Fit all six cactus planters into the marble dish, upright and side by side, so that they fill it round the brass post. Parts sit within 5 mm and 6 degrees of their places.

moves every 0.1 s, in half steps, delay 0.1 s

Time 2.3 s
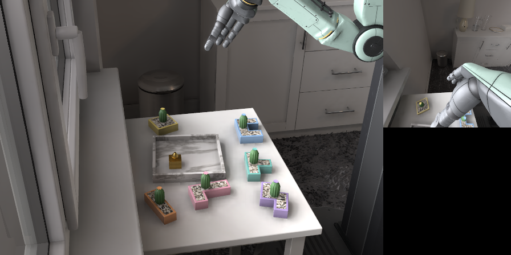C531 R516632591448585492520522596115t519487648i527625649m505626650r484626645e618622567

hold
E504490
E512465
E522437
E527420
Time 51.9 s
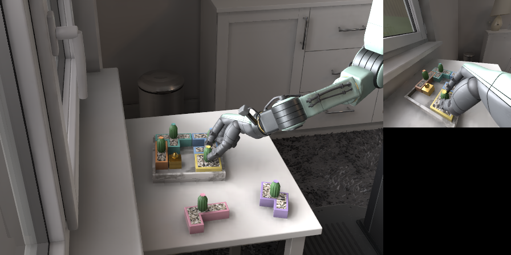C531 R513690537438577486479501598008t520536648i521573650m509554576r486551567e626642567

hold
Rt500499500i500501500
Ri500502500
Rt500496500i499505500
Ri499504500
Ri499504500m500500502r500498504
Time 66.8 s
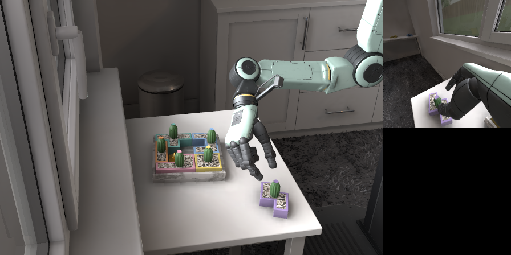C531 R545683508547579460435500424025t519525649i519587650m508553589r486548580e620641569

R511520489
R516528486502502501500t500502500i500497500
R519532484t500504499i500496499
R517530484500500500500t501508499i501492499m500500497r500500497
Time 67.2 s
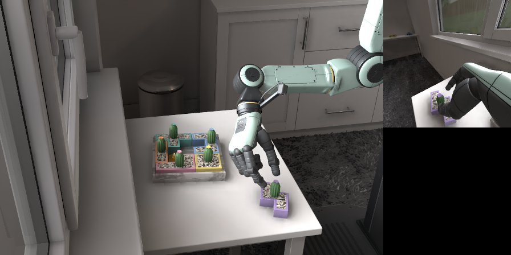C531 R548688505547579460434500425024t519526649i520586650m508553589r486548580e622642569

R513524489t500502500i500497500m500500501r500501500
R508514494m500500501r500500501
R505506497t500503499i500496499m499500500r500500499
R502502499t500501500i500497500m500500501r500500501
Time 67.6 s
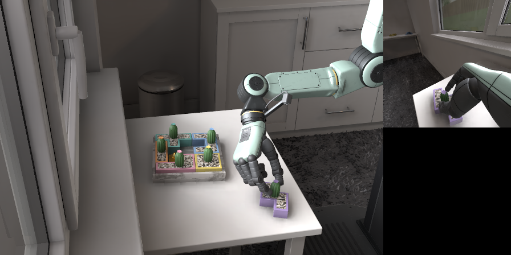C531 R551693503547579460435500424018t520530648i520582650m508553589r486549580e624642569

Rt500503500i501496500m500500501
Rt500502501
Ri501496500
R500500500t500503500i500496500
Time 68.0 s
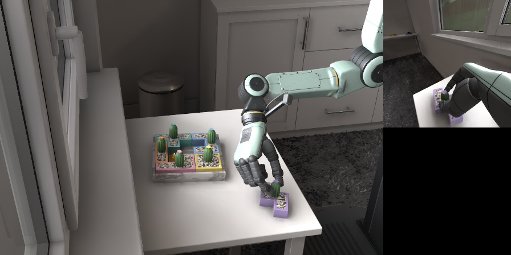C531 R551693503547579460435500424012t520533648i521578650m508553590r486549580e625642569

Rt500504500i500496500
Rt500504500i500496500
Rt499500500i500499500
Rt500504499i501496499m500500499r500500498
R500498500t500508498i501492498m500499496r500500496
R500492500t501510497i501490497
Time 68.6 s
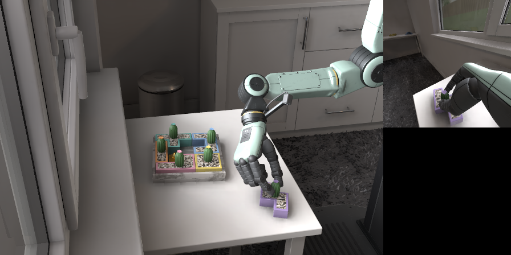C531 R551693503547579460435500424009t520535649i521575650m508553590r486549580e625642569

R499480502m500500496r500500496
R496458505500504500500t502511497i502490497m500500496r500500497
R491436512500510500500m500500496r500500497
R477422523500520500500m500500496r500501497
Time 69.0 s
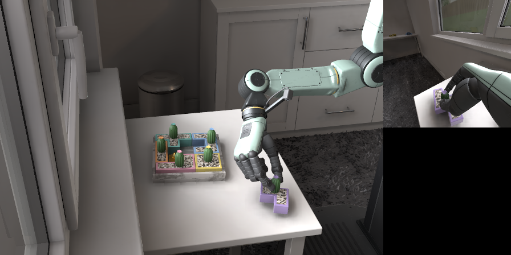C531 R550688503546579459434500425007t519536648i521573650m508552585r486549575e625642569

R468420535500528500500
R459432545500534500500t501510498m500500496r500501497
R453448551500536500500
R450468553498536499500i501490497m500500497r500501497
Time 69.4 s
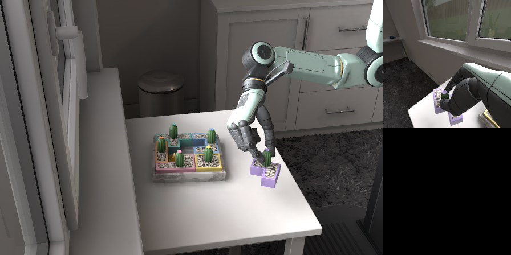C531 R543672510536579451420500441007t520536648i522573650m508552580r486550571e629642570

R450488555500536500500m500501498
R450498553500536500500
R450502553500536500500m500501498r500501499
R450502553500536500500
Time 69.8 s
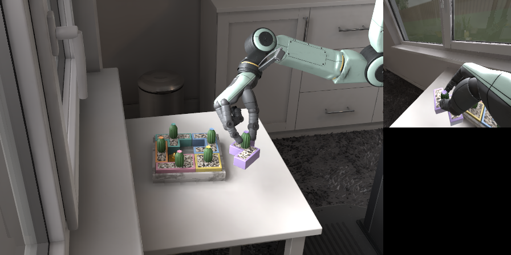C531 R532667522521579442406500465008t519536649i521573650m508553577r486551568e631642570

R450502553502536501500
R450502553502536501500
R450500553500536500500
R449500552500538500500
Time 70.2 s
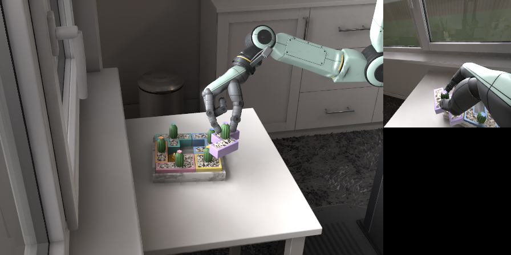C531 R520667534505579439400500492008t519536649i521573650m508554575r486552568e631642570

R449502550502538501500
R451502551502538501500
R451500551502536501500
R454500546502536501500
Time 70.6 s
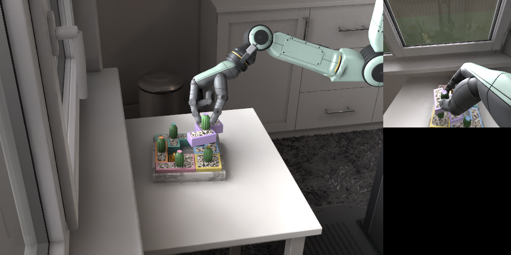C531 R508667545488579439402501520008t519536649i521573650m508554575r486552568e630642571

R460502541502534501500
R471508530501526502500
R483514516501518502500
R492530506502510501500
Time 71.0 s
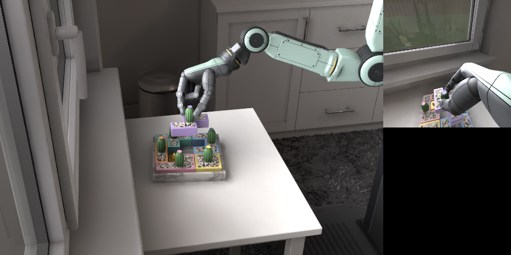C531 R499668554474579444410500543008t519536649i521573650m508554575r486552568e627642571

R498544501
R500550500
R500546500t502511497
R500530500
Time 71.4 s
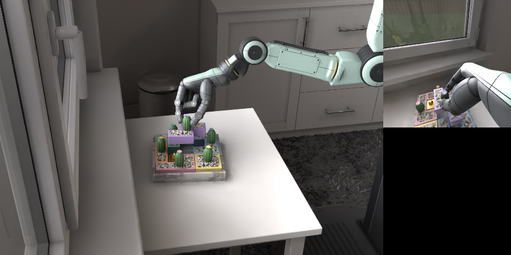C531 R498677555471579446412500547008t519536649i521573650m508554575r486552568e628642571

R500514500
R502506501
hold
hold
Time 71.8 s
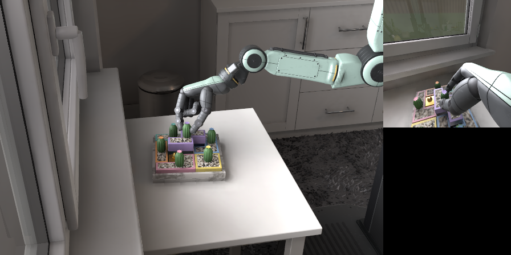C531 R498681555471579446412500547008t520537649i521573650m508554575r486552568e629642571

hold
R498498501
R498500501500498500500
R499504502
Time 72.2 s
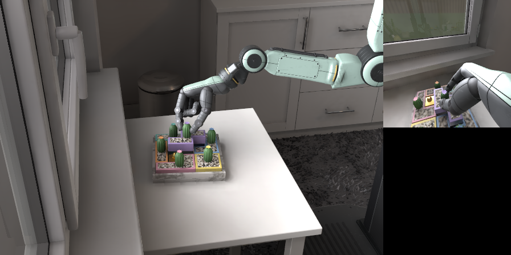C531 R498681555471579446411500547008t520537649i521573650m508554575r486552568e629642571

R500506500502498501500
R500508500
R500512500
R500514500
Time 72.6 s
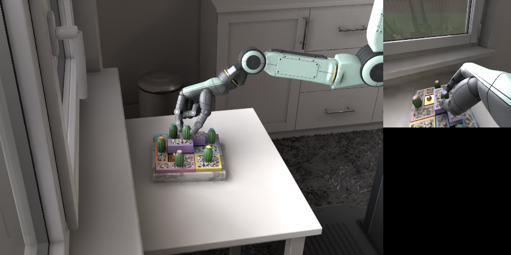C531 R498683556472579446411499545008t520537649i521573650m508554575r486552568e628642571

R500514500
R500512500
R502512501
R502514501
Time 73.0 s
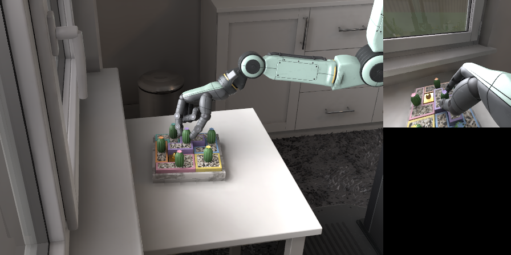C531 R497686555472579446411499545008t520537649i521573650m508554575r486552568e628642571

R500516500
R500512500
R500506500
hold
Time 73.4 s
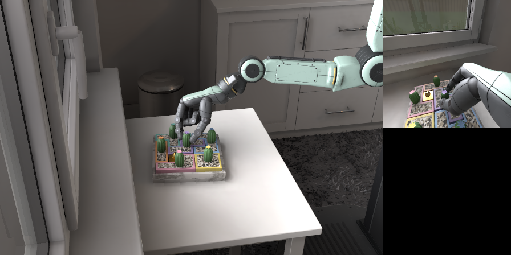C531 R498689555472579446411499545008t520537649i521573650m508554575r486552568e628642571

hold
hold
R500502500t501505499i501495499
Rt500501500i500499500
Rt500499500i500501500
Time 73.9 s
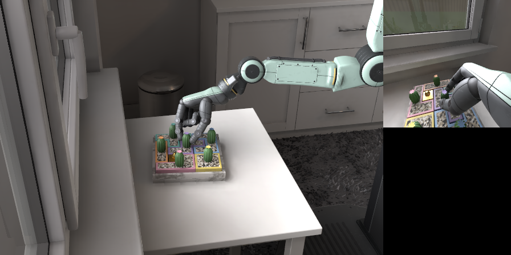C531 R497690555472579446411499545008t520536649i521574650m508554575r486552568e628642571

hold
Rt500499500i500501500
Rt500499500
Rt500495500i499505500m500500501r500500501
Ri499506500m500500502r500498505
Rt500497500m500499508r500497508
Ri500502500m500499505r500497508
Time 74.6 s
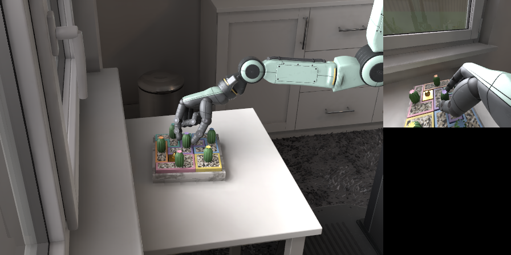C531 R498690555472579446411499545016t520531649i520579650m508554576r486551569e628642571

Rt500501500m500499509r500499506
Rr500500504
R500498500m499500506
R500492500
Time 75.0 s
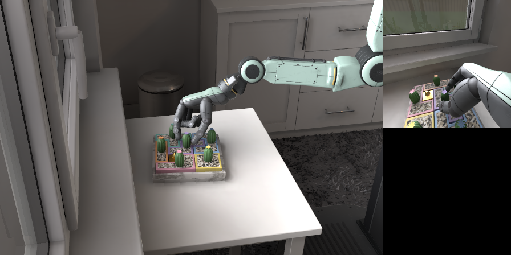C531 R498690555472579446411499545016t520531649i520582650m509552586r486548578e628642571

R502486501m500500502
R501470504
R499452510t500498500i500501500
R501438525t500495500i499504500
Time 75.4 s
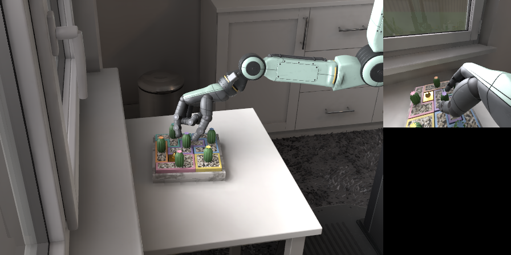C531 R498686556472579446411499545016t520531649i520582650m508552589r486549579e628642571

R503432542t500492500i499508500
R503432559t500490500i499510500
R503434571t500489500i500511500
R503436580t500489500i500511500
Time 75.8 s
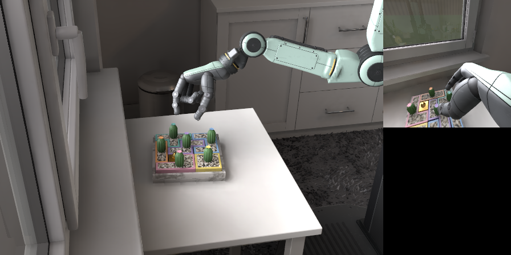C531 R498672565471579446411499546028t520524649i520589651m508552589r486549579e627642571

R502440583t500491500
R503456580t500495500
R503474573
R503490559
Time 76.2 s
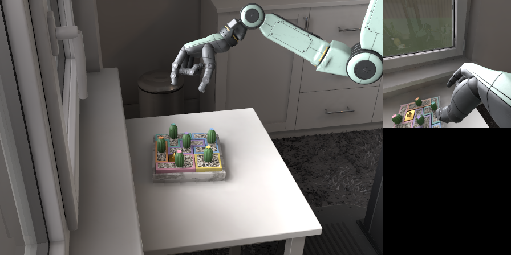C531 R499659583471579446411499545044t519512649i520600651m508552589r486549579e621642574

R503498542
R502500523
R499500510
hold
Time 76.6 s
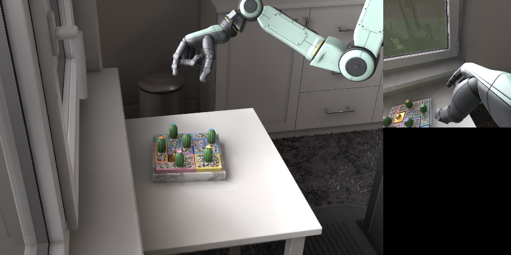C531 R500658593472579446411499545045t520512649i520600651m508552589r486549579e618641577

hold
hold
hold
hold
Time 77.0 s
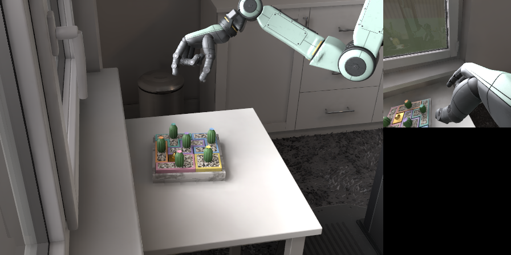C531 R500658593472579446411499545045t520512649i520600651m508552589r486549579e618641577

hold
hold
hold
hold
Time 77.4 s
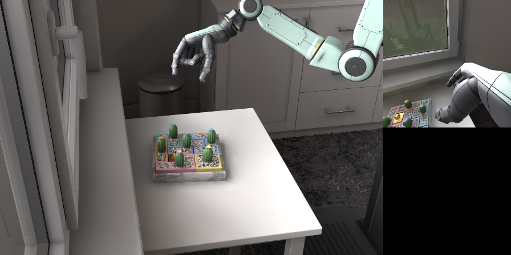C531 R500658593472579446411499545045t520512649i520600651m508552589r486549579e618641577

done
